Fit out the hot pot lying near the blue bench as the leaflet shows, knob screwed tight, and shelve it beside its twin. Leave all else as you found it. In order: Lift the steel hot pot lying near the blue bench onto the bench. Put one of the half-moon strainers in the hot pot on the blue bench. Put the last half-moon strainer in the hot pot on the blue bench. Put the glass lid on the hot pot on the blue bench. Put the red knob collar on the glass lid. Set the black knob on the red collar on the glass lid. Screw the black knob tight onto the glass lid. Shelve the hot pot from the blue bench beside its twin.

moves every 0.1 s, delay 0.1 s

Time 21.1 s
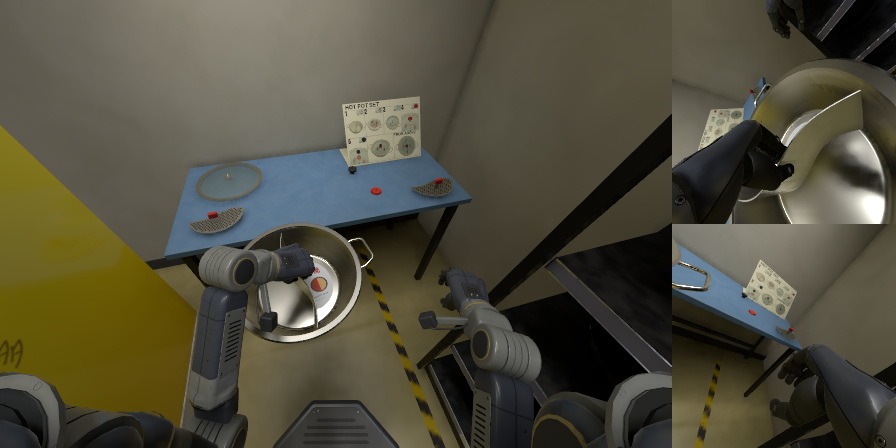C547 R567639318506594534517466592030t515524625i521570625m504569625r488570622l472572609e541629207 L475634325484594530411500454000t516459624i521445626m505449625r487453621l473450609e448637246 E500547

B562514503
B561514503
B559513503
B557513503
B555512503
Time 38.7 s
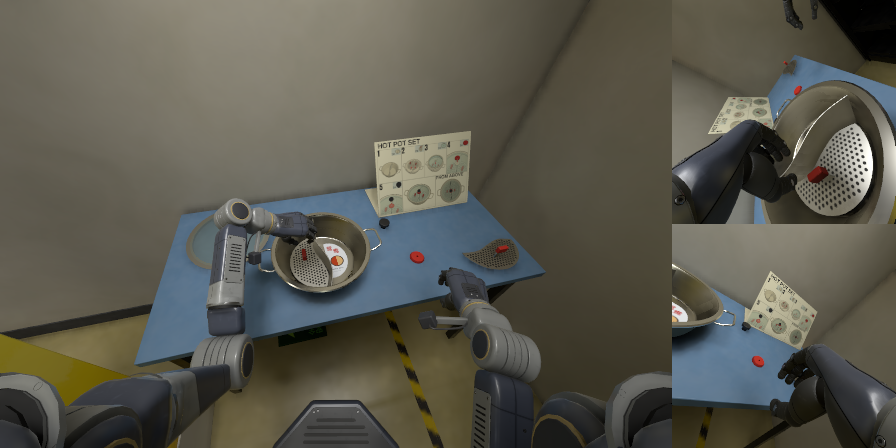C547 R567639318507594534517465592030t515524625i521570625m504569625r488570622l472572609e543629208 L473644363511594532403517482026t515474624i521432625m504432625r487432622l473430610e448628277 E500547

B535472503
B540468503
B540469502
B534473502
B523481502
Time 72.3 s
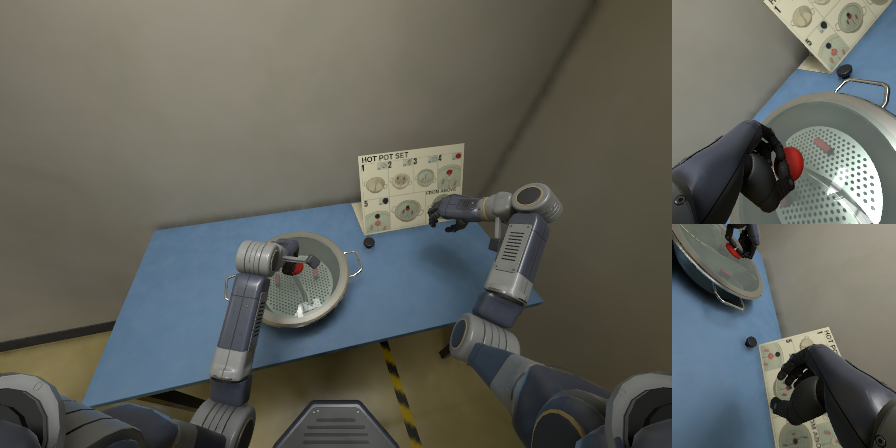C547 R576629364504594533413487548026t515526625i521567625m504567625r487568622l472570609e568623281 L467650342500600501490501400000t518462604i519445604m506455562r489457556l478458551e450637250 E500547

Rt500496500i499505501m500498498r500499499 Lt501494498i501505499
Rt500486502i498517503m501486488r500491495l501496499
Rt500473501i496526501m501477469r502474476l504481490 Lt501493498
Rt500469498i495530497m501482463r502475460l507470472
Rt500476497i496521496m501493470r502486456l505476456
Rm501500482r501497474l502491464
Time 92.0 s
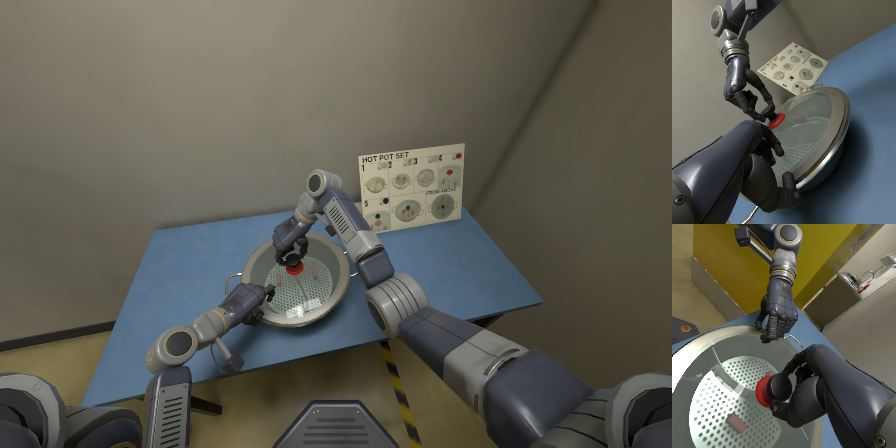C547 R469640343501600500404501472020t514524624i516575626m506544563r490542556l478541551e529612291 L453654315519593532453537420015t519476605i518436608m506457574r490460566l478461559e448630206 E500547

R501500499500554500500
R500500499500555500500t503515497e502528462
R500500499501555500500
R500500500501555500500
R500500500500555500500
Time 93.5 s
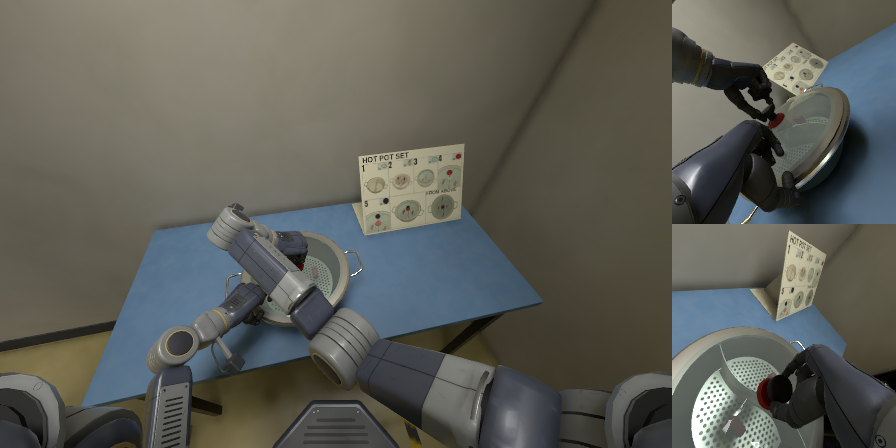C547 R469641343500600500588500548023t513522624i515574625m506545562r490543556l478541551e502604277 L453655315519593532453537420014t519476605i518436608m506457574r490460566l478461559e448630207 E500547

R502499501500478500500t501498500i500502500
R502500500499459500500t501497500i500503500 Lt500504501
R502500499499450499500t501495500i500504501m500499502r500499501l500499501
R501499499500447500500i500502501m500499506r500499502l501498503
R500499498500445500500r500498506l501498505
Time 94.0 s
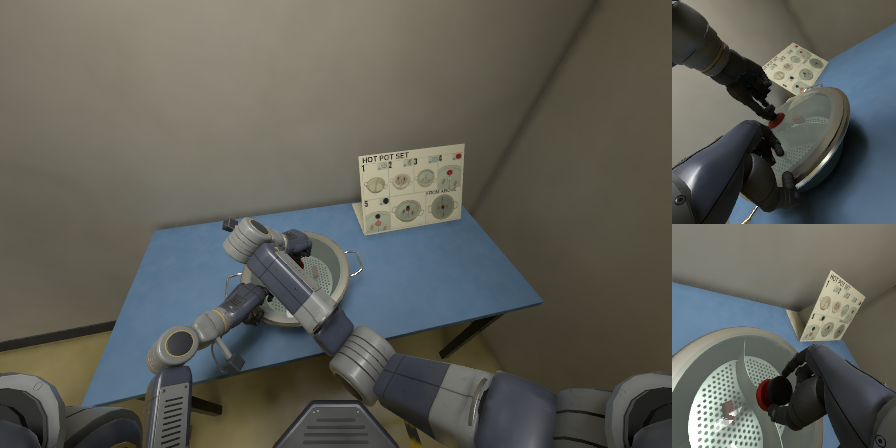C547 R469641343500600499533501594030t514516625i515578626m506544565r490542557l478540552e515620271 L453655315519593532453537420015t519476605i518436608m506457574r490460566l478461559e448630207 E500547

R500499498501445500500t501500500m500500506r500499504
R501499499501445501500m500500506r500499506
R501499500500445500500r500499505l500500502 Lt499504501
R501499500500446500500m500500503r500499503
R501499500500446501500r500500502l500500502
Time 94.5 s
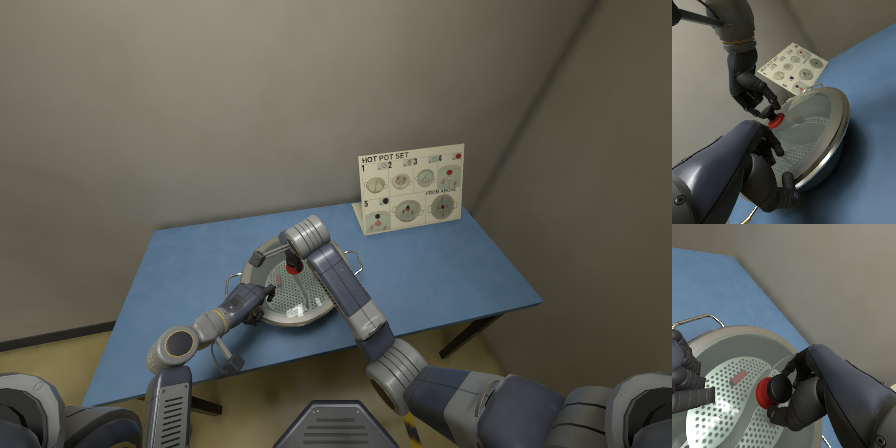C547 R469641343501600500434501576030t515515625i515578626m506544573r490540565l479539557e529626272 L453655315519593532453537420015t518476605i518436608m506457574r490460566l478461559e448630207 E500547

R500499500499445501500
R500499500499445500500l500500502
R500499500500445500500e494473535
R501499500500445500500t500505500i500495500
R501498499499448501500i500494500
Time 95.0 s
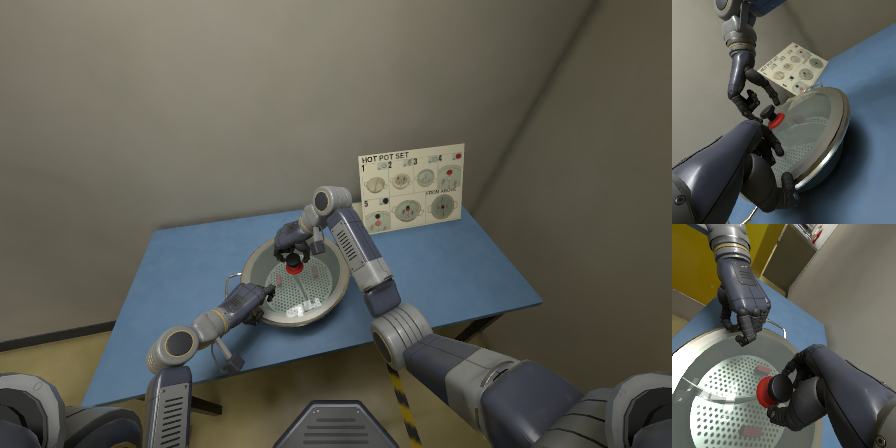C547 R469641343501600501402501481029t515517625i515576626m506544574r490540566l478539560e529614289 L453655315519593532453537420015t518476605i518436608m506457574r490460566l478461559e448630206 E500547

R501498499499453501500t500505500i500494500 Lt501504501
R501499499500465500500t500505500i500499500
R501499499500480500500t500505499i500500499
R501500499500503500500t499501499i500495499
R501500499501527500500t500505499i501488498m500500499r500500499l501500499
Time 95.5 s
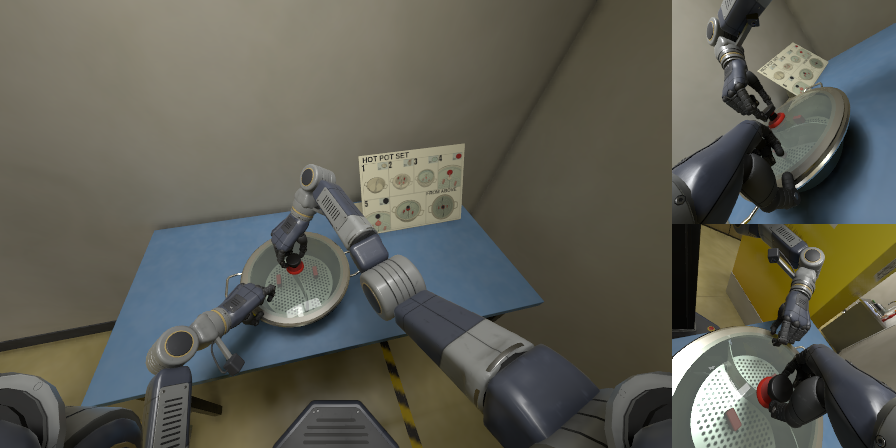C547 R469641343500600500422500437023t515522624i515575626m506544574r490540566l478539560e525601298 L453655315519593532453537420015t518476605i518436608m506457574r490460566l478461559e448630206 E500547

R501500499501541500500t500511498i501484497m500500497r500500497l501500497
R501500500500549500500t502515497i502483496
R501500500500554500500m500500497r500500497l501500497
R501500499500555500500m500500497r500500497
R501500499500555500500i501484497m500500497r500500497l501501498
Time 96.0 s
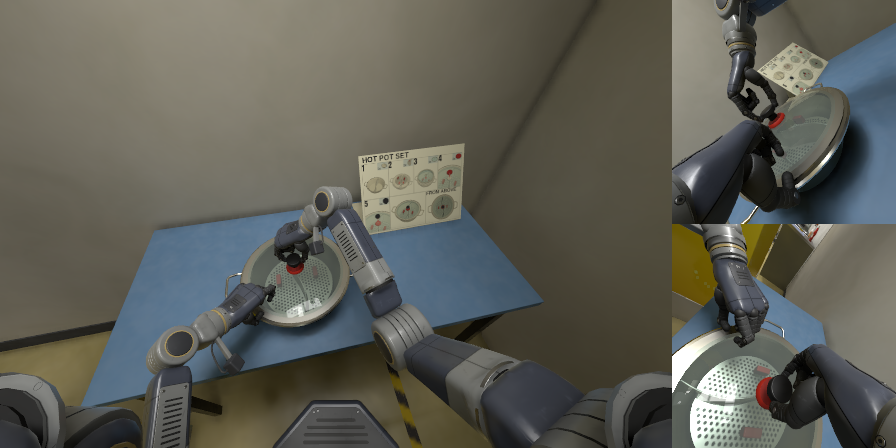C547 R469641343501600500403501525021t515522624i516572625m506544570r490540562l479539556e531622281 L453655315519593532453537420015t518476605i518436608m506457574r490460566l478461559e448630207 E500547

R500500499500555500500m500500497r500500497l500500498e495517470
R500500500500555500500
R500500500500555500500m500500497r500501497l500500498
R500500500500555500500
R500500500500555499500i502485497m500500497l500501498
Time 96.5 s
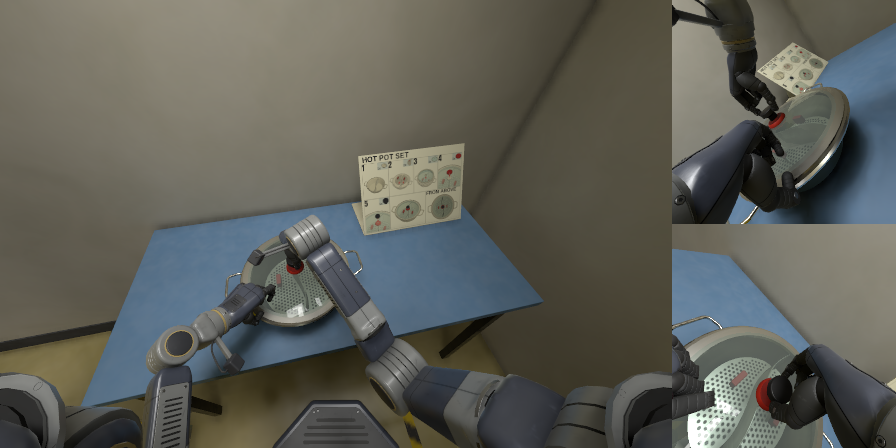C547 R469640343500600499474501596022t515521624i515571626m506544565r490541558l479539553e525626270 L453654315519593532453537420015t518476605i518436608m506457574r490460566l478461559e448630207 E500547

R500500500500555499500m500501498r499501498
R501500500500555499500
R501500500500555499500
R500500499500553499500i502486497r500502499l500501500
R501500499500549500500t502512498i501489498r500501499
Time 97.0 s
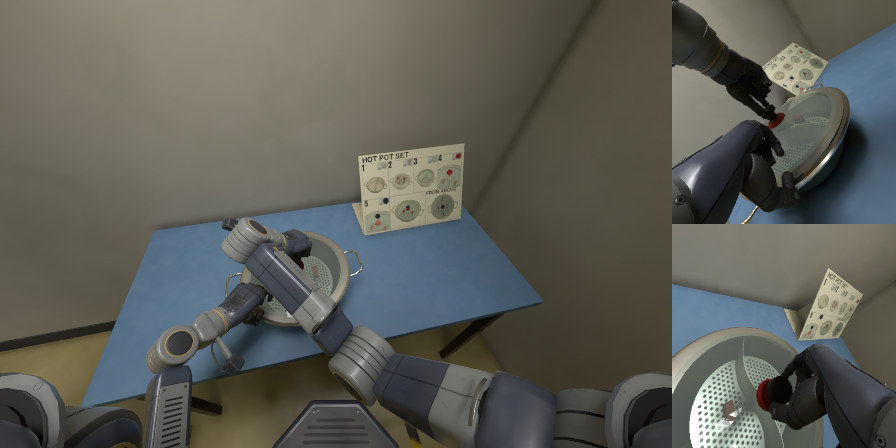C547 R469640343500600500569500572022t514521624i515571626m506545563r490542556l478541551e507612274 L453654315519593532453537420015t518476605i518436608m506457574r490460566l478461559e448630207 E500547

R501499499499534500500t501505499i500496499
R501499499499515500500t501499500i500501500r500499500l500499500
R501500499499489500500t500498500i500501500
R501500499500465500500t501497500i500503500
R502500499500452500500t500496500i500504500 Lt500504501
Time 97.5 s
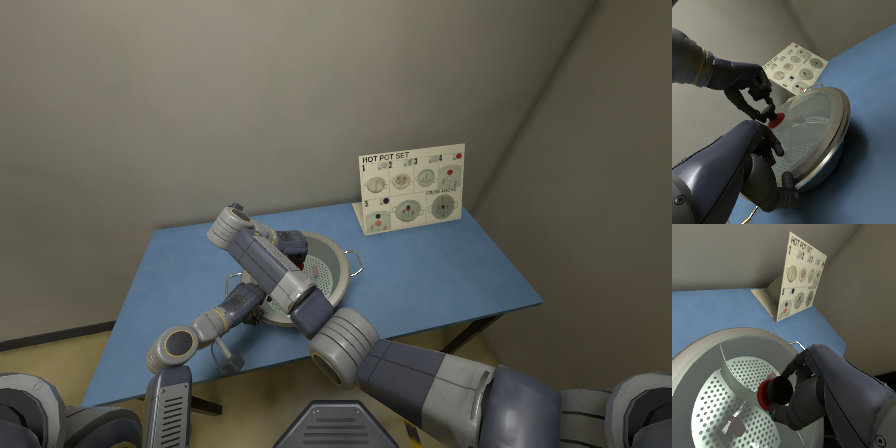C547 R469641343500600500573500568026t514518624i515574626m506545563r490542556l478540551e506611274 L453654315519593532453537420015t518476605i518436608m506457574r490460566l478461559e448630206 E500547

R502499499500448500500t500496500i500505500m500499504r500499504l501499502
R501499499500446500500t500498500i500503500m500500506l501499505
R500499499500445500500t501500500m500500506r500499507
R500499499500445500500m500500506
R501500499500445500500m500499505r500500504l500500502
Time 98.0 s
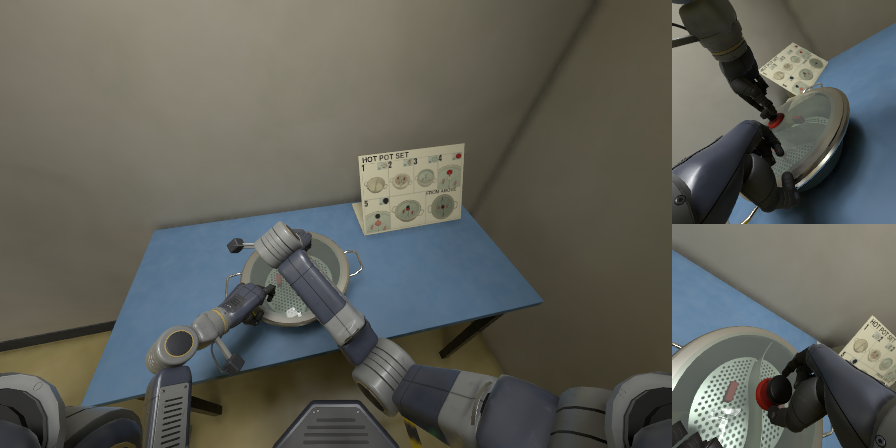C547 R469641343501600499479501598031t515515624i515578626m506544571r490540563l478539556e524626270 L453654315519593532453537420015t518476605i518436608m506457574r490460566l478461559e448630207 E500547

R501500500500445500500r500500502
R501499500500445501500r500500502l500500502
R501499500500446501500m500500501
R501499500500446500500l501500502
R500499500499445500500
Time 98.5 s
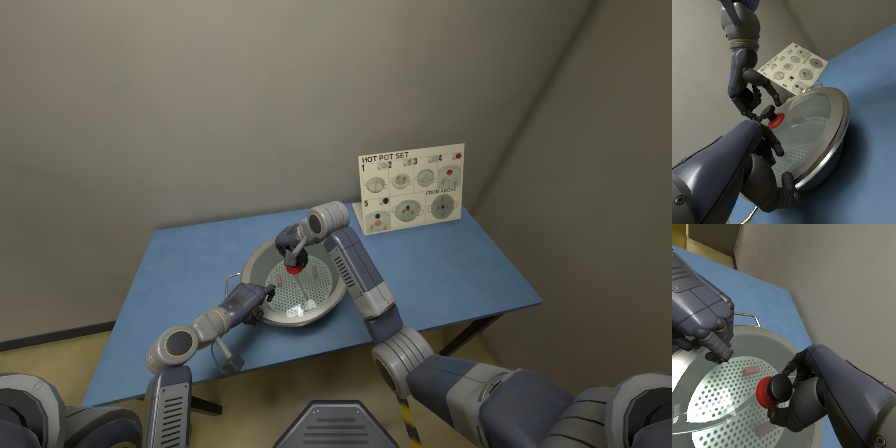C547 R469641343501600501405501531030t515515624i515578626m506543574r490540566l478539559e531623279 L453654315519593532453537420015t518476605i518436608m506457574r490460566l478461559e448630207 E500547

R500499500499444500500t500501500i500498500
R501499499499447501500t500505500i500494500
R501499499500451501500
R501498499500459500500t500505500i500494500
R501498499500474500500t500504500i500499499
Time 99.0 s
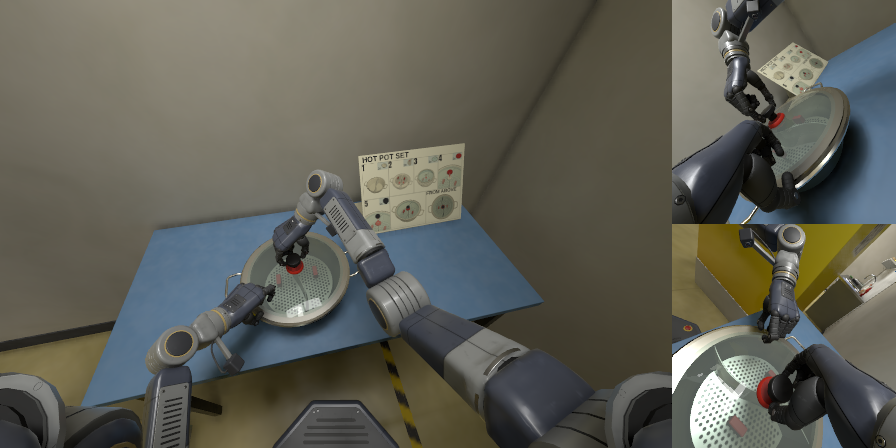C547 R469640343500600500420500441024t515520624i514574626m506543574r490540566l479539559e526602298 L453654315519593532453537420015t518476605i518436608m506457574r490460566l478461559e448630206 E500547

R501499499500488500500t500504500
R501500499500496500500t500503500i501492499
R501500499t500507498i502486498m500500497r500500498l500500498
Rt500512497i502481497r500500497
Rt500511498i502485497m500500497r500500497l501500497
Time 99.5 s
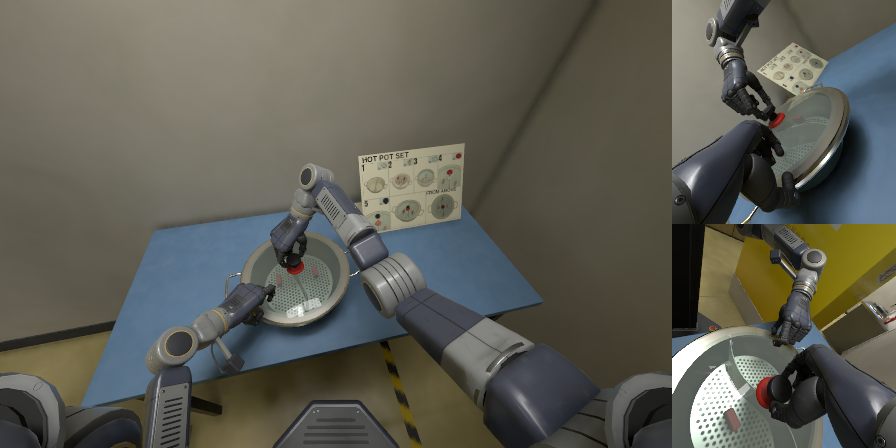C547 R469640343500600500427500432021t515522624i515572625m506543572r490540564l479539558e525598300 L453654315519593532453537420015t518476605i518436608m506457574r490460566l478461559e448630206 E500547

Rt501513497i502484496m500500497r500500497
Rm500500497r500500497l501501497
Rm500500497r500500497
Rm500500497r500500497l500500498
R501500500500513500500m500500497r500501497l500500498
R501500500500531500500
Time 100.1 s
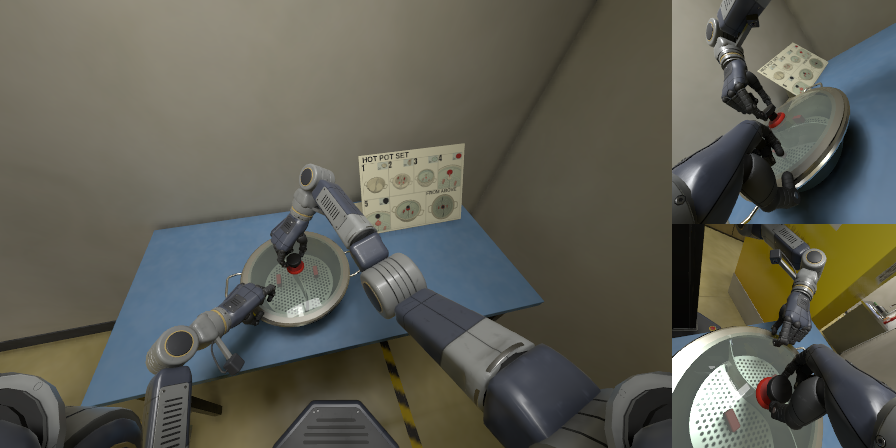C547 R469640343500600500425500434021t515521624i515572625m506543567r490540559l479540554e526601299 L453654315519593532453537420015t518476605i518436608m506457574r490460566l478461559e448630206 E500547

R502500500500542500500i502485497m500500497r500501498l500501498e511542471
R502500499500550500500
R501500499500554500500
R501500499500555500500m500501499r499501499l500501499
R501500500500555500500
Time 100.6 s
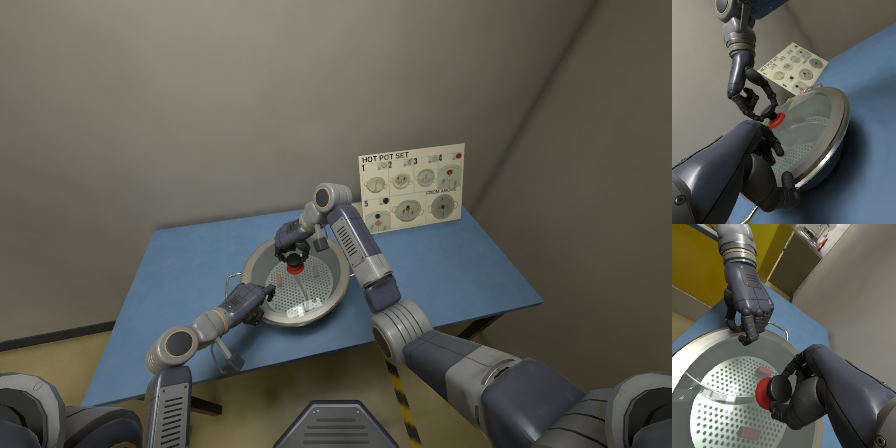C547 R469640343500600500401500517021t515521624i515572625m506544563r490541557l479541551e531622280 L453654315519593532453537420015t518476605i518436608m506457574r490460566l478461559e448630207 E500547

R501500500500555500500
R500500499500554500500m500501500r500502499
R500500499500555499500
R500500500500555499500
R500500500500555500500
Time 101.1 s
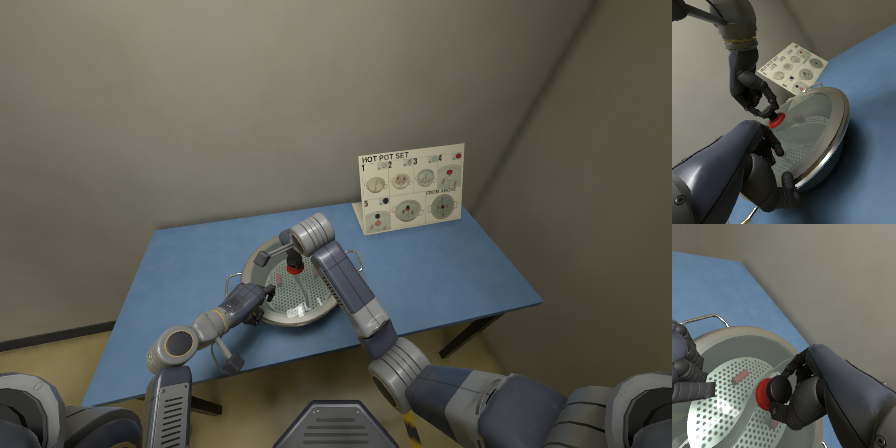C547 R469640343500600500465501594023t515521624i515571625m506545563r490543556l478542551e526626270 L453654315519593532453537420015t518476605i518436608m506457574r490460566l478461559e448630207 E500547

R500500500500555500500
R500500500500555499500
R500500500499555499500
R500500500499555499500
R500500499500549499500t503511498i501491498
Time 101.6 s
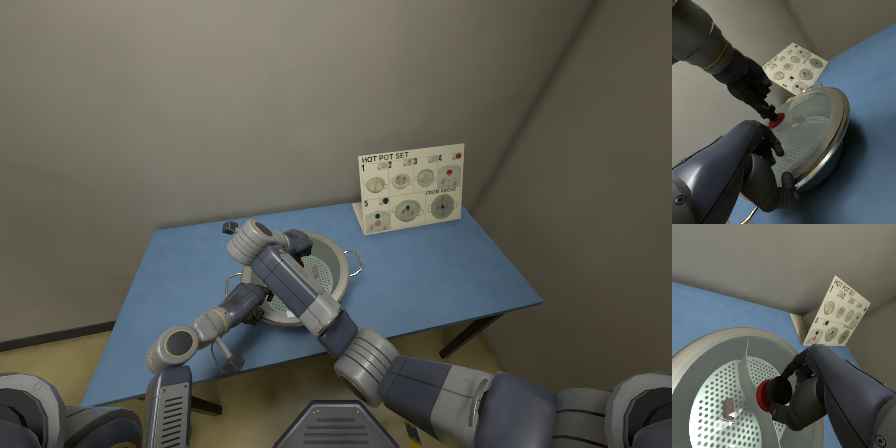C547 R469641343499600500564500577023t513520624i515570625m506545563r490543556l478542551e507611275 L453654315519593532453537420015t518476605i518436608m506457574r490460566l478461559e448630207 E500547

R501500498500532500500t501503500i500498500
R501500499499510500500t500499500i500501500
R502500499499483500500t500498500i500502500 Lt501504501
R502500499499462500500t501497500i500503500
R501500498499452500500t500497500i500504500
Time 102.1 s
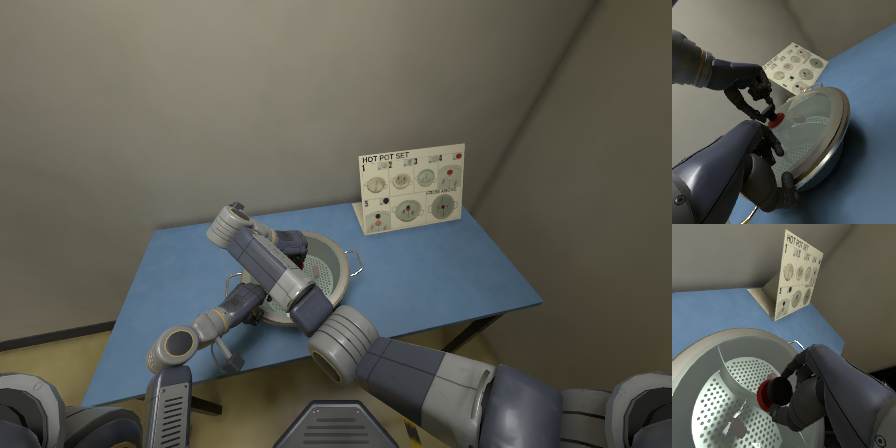C547 R469641343500600500576500565026t513518624i515573625m506545563r490543556l478542551e508612274 L453654315519593532453537420015t518476605i518436608m506457574r490460566l478461559e448630207 E500547

R501499499500447500500t500497500
R501499499500445500500t501500500i500503500m500499504r500498504l500499503
R500499499500445500500m500499506r500499503
R501499500500445500500m500500506r500498507l501498506
R501500500500445500500m500500506r500499504l500499504
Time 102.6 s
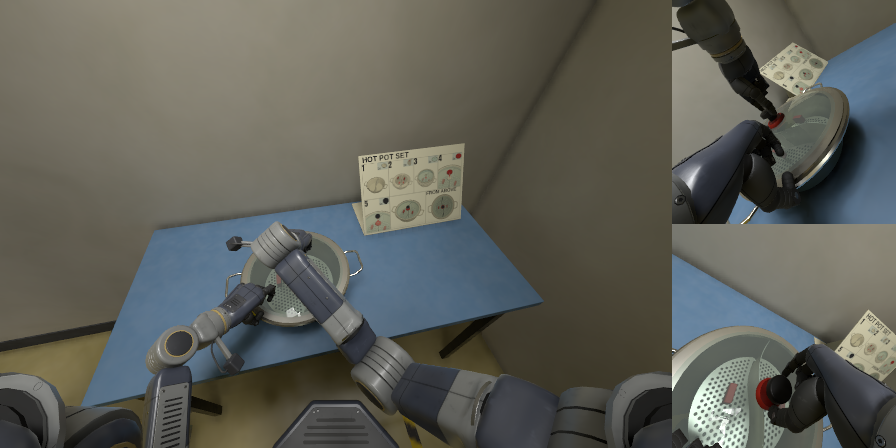C547 R469641343501600499485501599030t514516624i515577625m506544568r490542559l478540553e525626270 L453654315519593532453537420015t518476605i518436608m506457574r490460566l478461559e448630207 E500547

R501500499500446501500m500499505r500500504l500500503
R501499499500446501500m500499504r500500502l500500502
R500498500500445501500r500500502e504488523
R500499500500445501500 Lt500504501
R500499500499445500500r500499501l501500501
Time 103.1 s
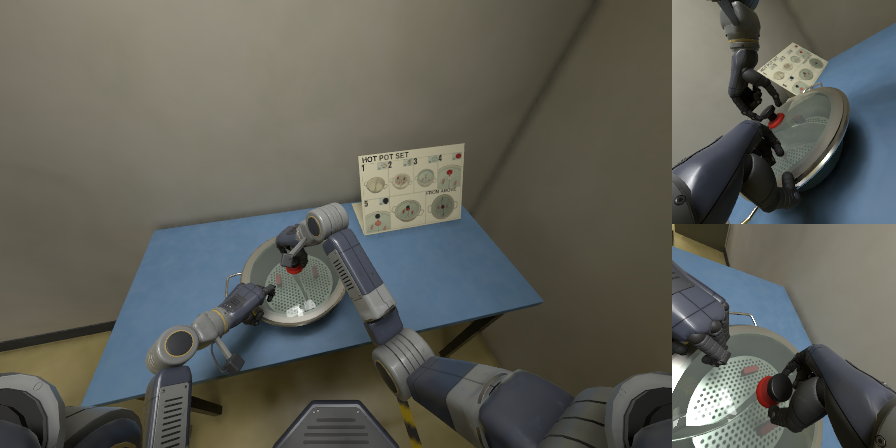C547 R469641343501600500407500536029t514516624i515577625m506543574r490541564l478539558e531622280 L453655315519593532453537420015t518476605i518436608m506457574r490460566l478461559e448630207 E500547

R501499500499445500500t501502500i500497500r500499502
R501499500500448501500t501505500i500495500
R501499500500452501500i500495500
R501498499500461500500t500504500i500501500
R501499498500477500500t500503501i500501500
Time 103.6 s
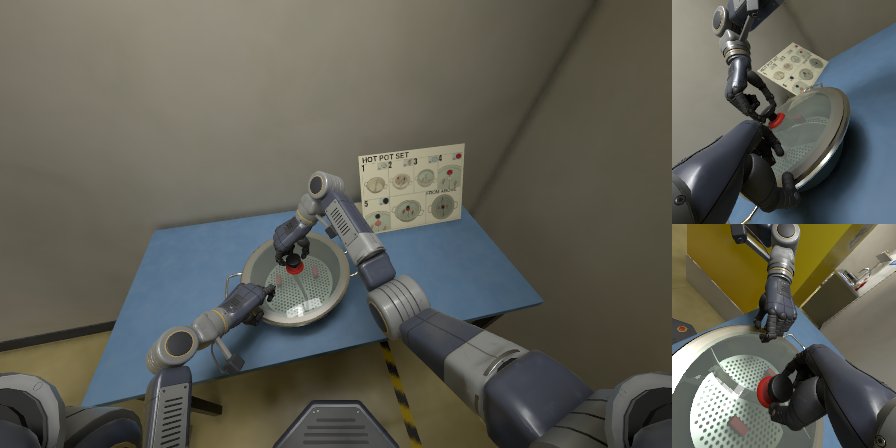C547 R469641343500600500417500444024t515520624i515575626m506543574r490540566l479539559e526601298 L453655315519593532453537420015t518476605i518436608m506457574r490460566l478461559e448630206 E500547

R501500499500498500500t500503501
R501500499500521500500t500499500i500499500
R501500499500537500500t500504499i501493499m500500499r500500499
R501500499500547500500t501510498i502488498m500500497r500500497l500500498
R501500499500552500500t501515497i501485497
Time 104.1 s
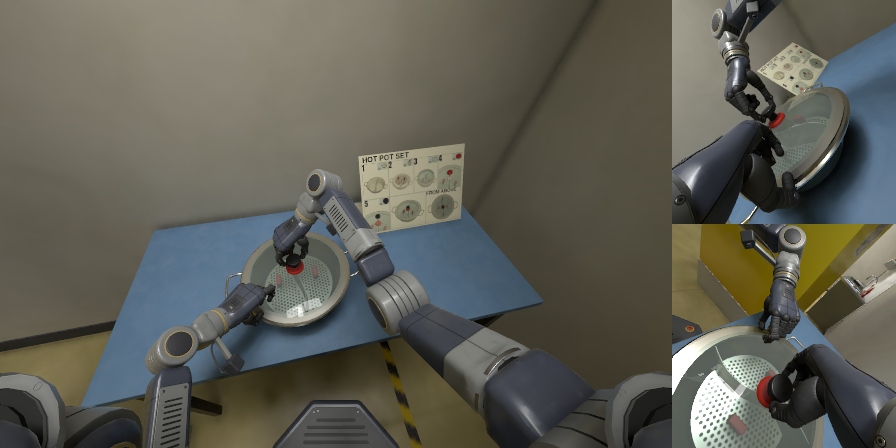C547 R469641343500600500405500468022t515522624i515574625m506543573r490540566l479539559e530613290 L453655315519593532453537420015t518476605i518436608m506457574r490460566l478461559e448630206 E500547

R501500499500554500500m500500497r500500497l501500497e504534462
R500500499500555500500t502514497m500500497r500500497
R500500500500555500500m500500497r500500497l501501498
R500500500500555500500m500500497r500500497l500500498 Lt500504501
R500500500500555500500m500500497r500500497l500500498
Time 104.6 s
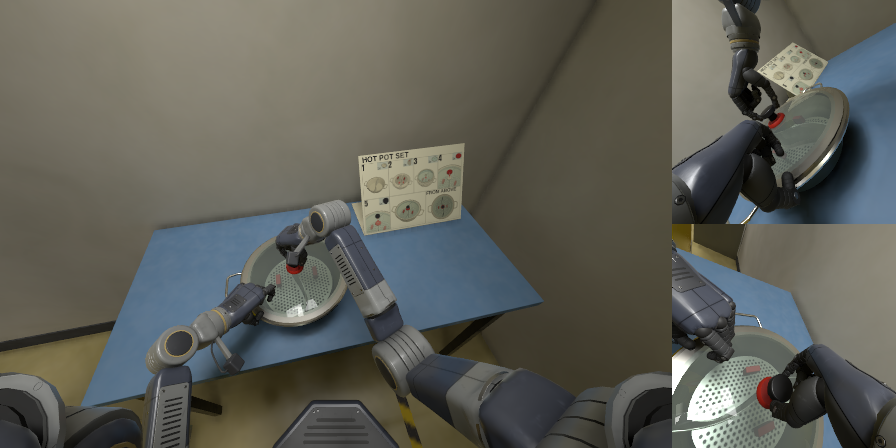C547 R469641343500600499424501565021t515523624i515573625m506543568r490540561l479540555e530626273 L453654315519593532453537420015t518476605i518436608m506457574r490460566l478461559e448630207 E500547

R500500500500555499500
R500500500500555499500m500500497r500501497l500501498
R500500501501555499500
R501500501501556499500
R501500500500556500500i502487498m500501499r499501499l500501499
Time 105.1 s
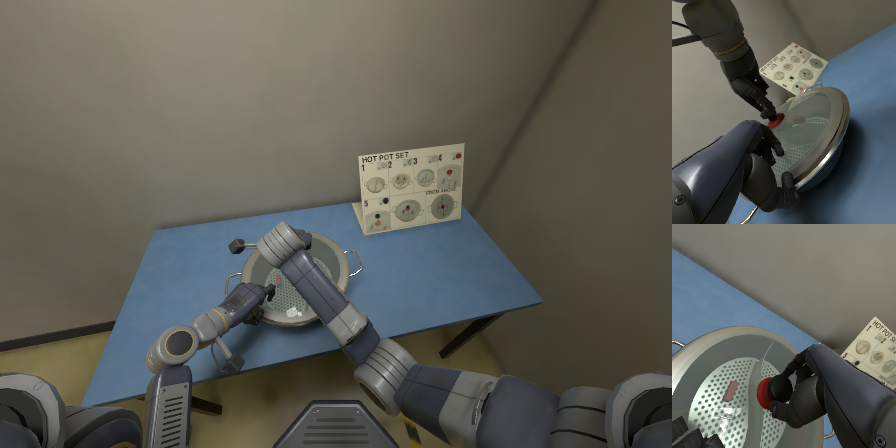C547 R469641343500600500518500598021t515522624i515573625m506544564r491541557l479541552e517621271 L453654315519593532453537420015t518476605i518436608m506457574r490460566l478461559e448630207 E500547

R501500500500554500500
R501499500500553499500t502514497i501489498m500501499
R502499500499540499500t501506499i500495499
R502499500499520500500t501500500i500501500m500499501r501499500l500499500
R502499500500494500500t501498500i500502500m500499501
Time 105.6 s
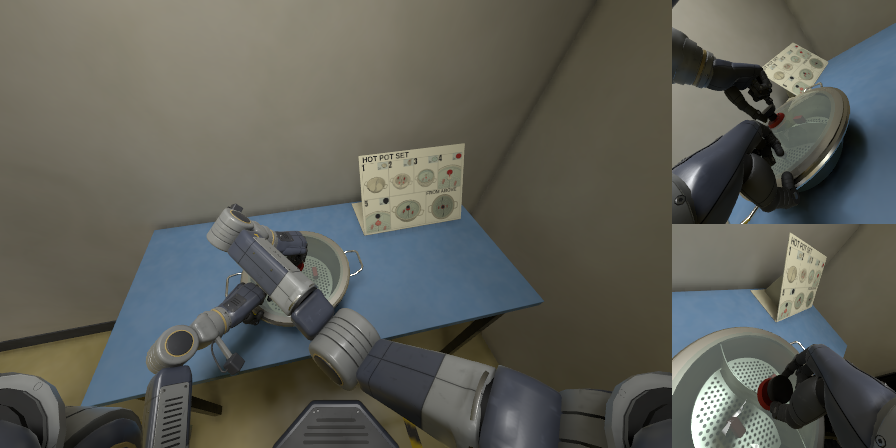C547 R469641343500600500587500549023t513521624i515573625m506545563r490541557l478542551e502603278 L453654315519593532453537420014t518476605i518436608m506457574r490460566l478461559e449630207 E500547

R502499499500469500500t501498500i500503500
R502500499499454500500t501497500i500504500 Lt501504501
R502500499500448500500i500502500
R501500499500446500500t500498500
R500499499500445500500t500498500m500500501r500500501l501500501
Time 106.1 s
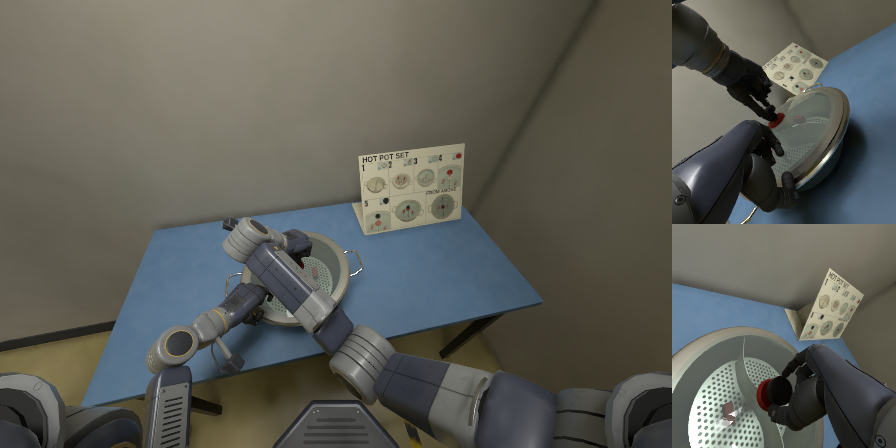C547 R469641343500600499535500594029t514517625i515577625m506544564r491540557l478541551e518621271 L453654315519593532453537420015t518476605i518436608m506457574r490460566l478461559e448630207 E500547

R500499499500445500500t500499500m500499505r500499502l501499503
R501500499500445500500i500501500m500500506r499500505l500499503
R501500499500445501500m500500506r499500504l500499506
R501499500500445501500t501500500m500500505r499501505
R500499500500445501500m500500504r500501504l501500504 Lt500504501
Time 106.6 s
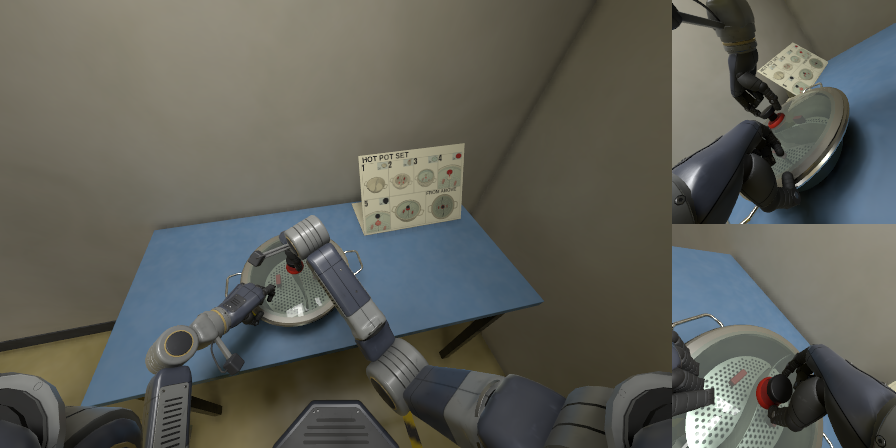C547 R469641343501600500436501577030t514516624i515577625m506543571r490540562l478539557e530626273 L453654315519593532453537420015t518476605i518436608m506457574r490460566l478461559e448630207 E500547

R500499500500445500500
R501499500499445500500r500500502
R500499500499445500500e493469536
R500499499499447501500t500505500i500495500
R500498499499451501500
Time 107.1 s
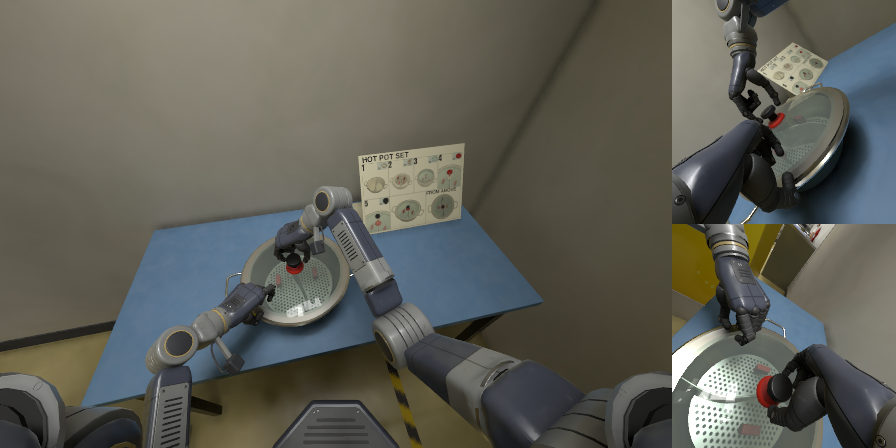C547 R469641343501600500402501483030t515516625i515577625m506543574r490540566l479539560e529612291 L453654315519593532453537420015t518476605i518436608m506457574r490460566l478461559e448630206 E500547

R501498499500456500500t500505500i500495500
R502498499500470500500t500505500i501500500
R502499499500485501500
Rt499500500i501499500
Rt500504499i501492499
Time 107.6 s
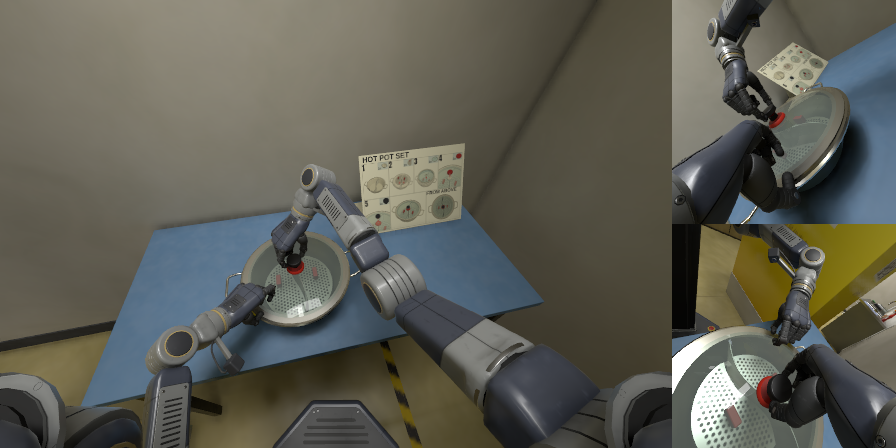C547 R469641343500600500427500432023t515522625i515576625m506543574r490540566l479539560e525598300 L453654315519593532453537420015t518476605i518436608m506457574r490460566l478461559e448630206 E500547

Rt500510498i501486498m500500497r500500497l500500497
Rt501514497i501484497
Rm500500497r500500497
Rt501514497i501485497m500500497r500500497l501500498
Ri502485497m500500497l501501498 Lt500504501
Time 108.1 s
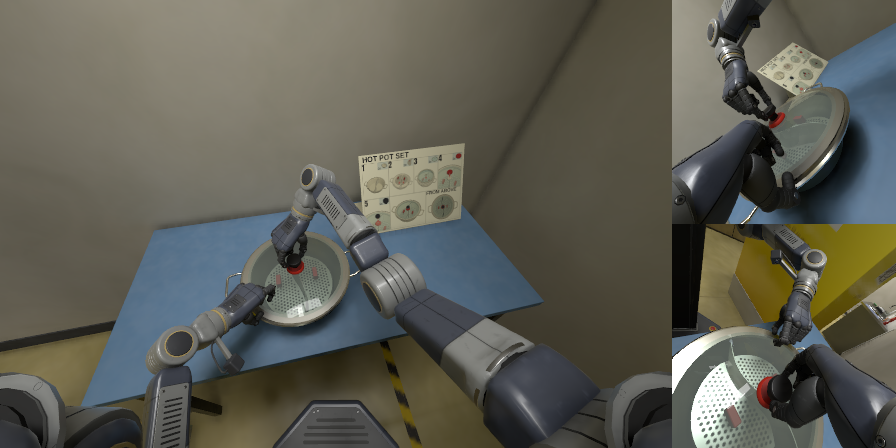C547 R469641343500600500427500432021t515523624i515573625m507543570r490540562l479539556e525599300 L453654315519593532453537420015t518476605i518436608m506457574r490460566l478461559e448630206 E500547

R500500500500502500500m500500497r500500497l501501498
R500500500500516499500m500500497r500501497l500500498
R500500499500534499500
R500500499500545499500m500500497r500501497l500500498 Lt500504501
R500500499500551500500
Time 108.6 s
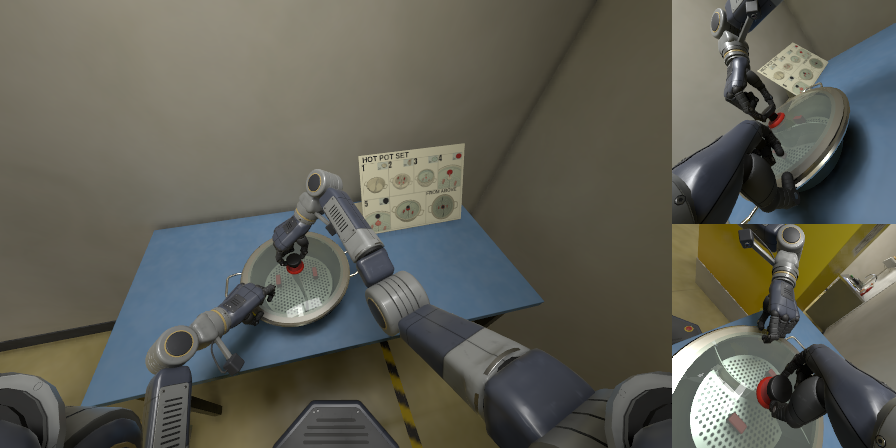C547 R469641343501600500405501469021t515522624i515573625m507543565r490541558l479540553e529611292 L453654315519593532453537420015t518476605i518436608m506457574r490460566l478461559e448630206 E500547

R500501499500554500500
R500501499500555500500t502515497m500501498r499501499l500501499
R500500499500555500500
R500500500500555499500e494515471
R500501500500555499500
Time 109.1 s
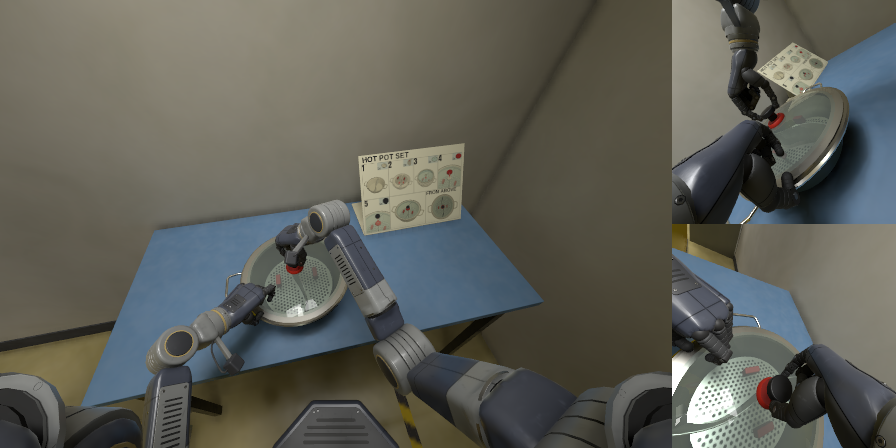C547 R469641343500600499426501567021t515522625i515573625m507544563r490542556l478541552e530626274 L453654315519593532453537420015t518476605i518436608m506457574r490460566l478461559e448630207 E500547

R500501499500555499500 Lt501504501
R501500499500555499500
R500500500501555499500
R500501500501555499500
R500501500500555500500
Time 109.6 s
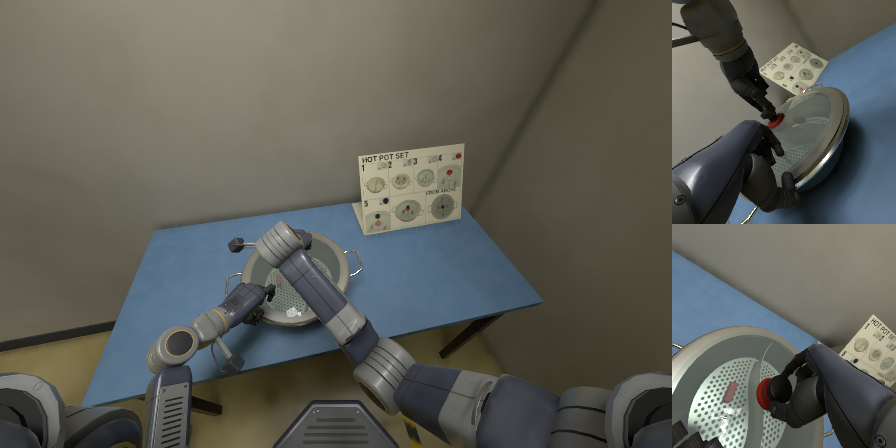C547 R469641343500600499521501598022t515522625i515572625m507544563r490542556l478541552e518622271 L453655315519593532453537420015t518476605i518436608m506457574r490460566l478461559e448630207 E500547

R501500500500555500500
R501500500500554500500
R501500499499546499500t502510498i501492498
R501500499499528499500t501502500i500499500
R501500499500504500500t500499500i500501500
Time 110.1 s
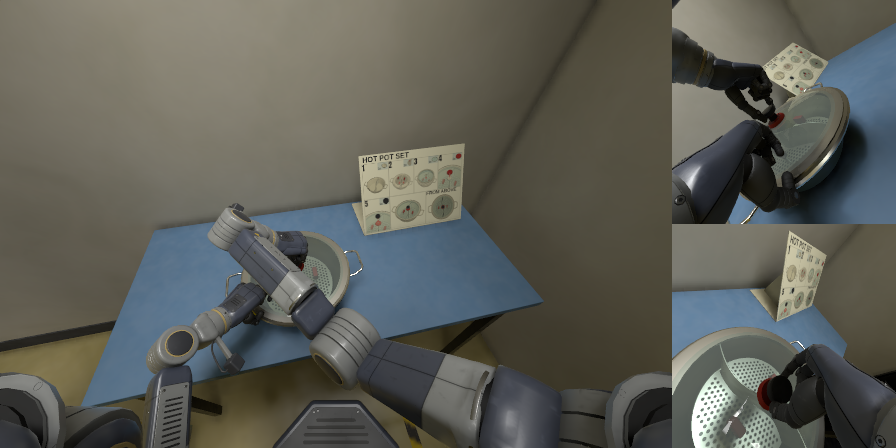C547 R469641343500600500588500548023t514521625i515573625m507544563r490542556l478541552e502604277 L453655315519593532453537420015t518476605i518436608m506457574r490460566l478461559e448630207 E500547

R501500500500477501500t501498500i500502500
R501501499499457500500t500497500i500504500
R502500499499449500500t500495500i500504500m500500502r500499501l500499501
R501499499500446500500m500499506r501497503l500499504
R500499499501445500500t500498500r500499506l500499503
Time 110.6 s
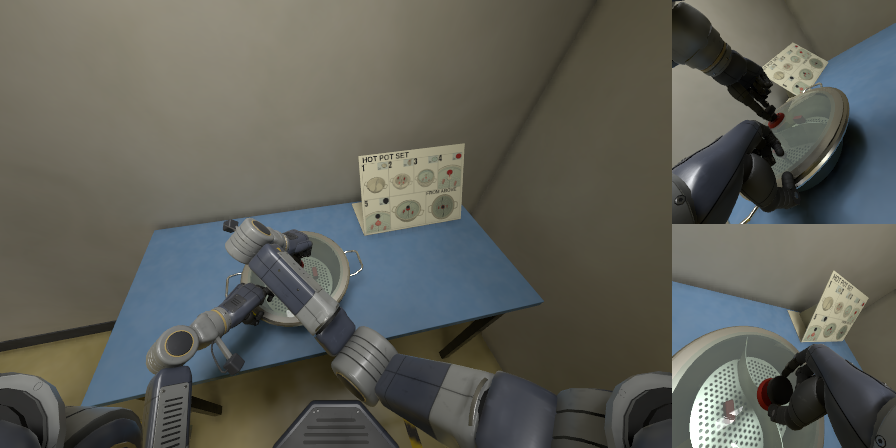C547 R469641343500600499531501595030t515515625i515577625m507544565r490540558l478540553e516620271 L453654315519593532453537420015t518476605i518436608m506457574r490460566l478461559e448630207 E500547

R500500499500445500500m500500506r500500505l501498503
R501499499500445500500t500501500m500500506r500499503l501498503
R501499499500445501500r500500502l501499503
R501499500500445501500r500500502
R501499500500445500500m500500501r500500502
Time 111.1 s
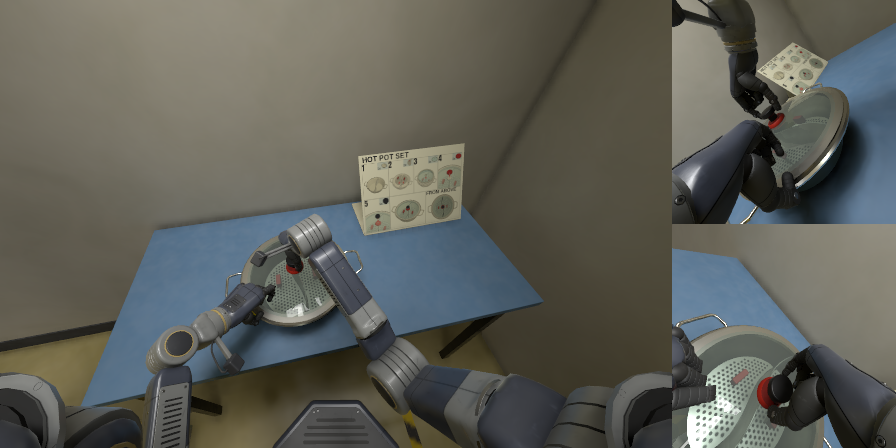C547 R469641343501600499432501574030t515516625i515578625m507543573r490540564l479538558e530626273 L453654315519593532453537420015t518476605i518436608m506457574r490460566l478461559e448630207 E500547

R500499500500445500500r500500502l500500501
R500500500499445501500
R500499500499445501500l500501501
R501498500499446500500t500506500i500495500
R501499499500450500500
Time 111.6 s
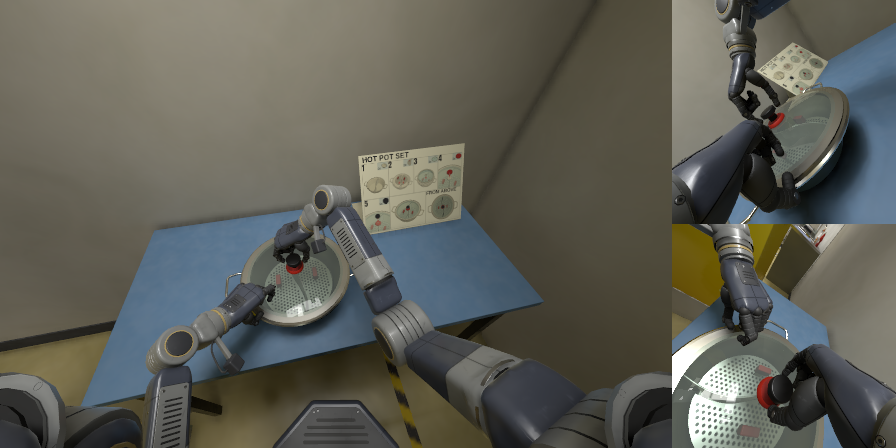C547 R469641343501600500402501478028t515517625i515576625m507543574r490540566l478539559e530613290 L453654315519593532453537420015t518476605i518436608m506457574r490460566l478461559e448630206 E500547

R501499499500453501500t500506499i500495500
R501499499500465500500t500505500i500501500
R501498499500482500500t500504499i500495499
R501499499500506500500t500509498i501489498m500500498r500501498l501500498
R500500499500528500500t500513497i502484497m500500497r500500497
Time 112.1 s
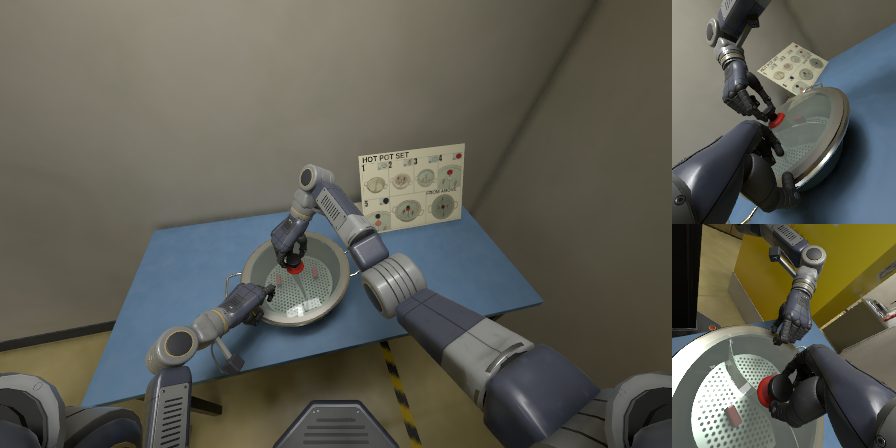C547 R469641343501600500422501438022t515522624i515574625m507543573r490540565l479539559e526601299 L453654315519593532453537420015t518476605i518436608m506457574r490460566l478461559e448630206 E500547

R501499499500541500500m500500497r500500497l501500497e511541473
R501500499500548500500t502514497m500500497r500500497
R501500500500553500500i501486497m500500497r500500497l501500498 Lt500504501
R501500499500555500500m500500497r500500497l500500498
R501500499500555500500
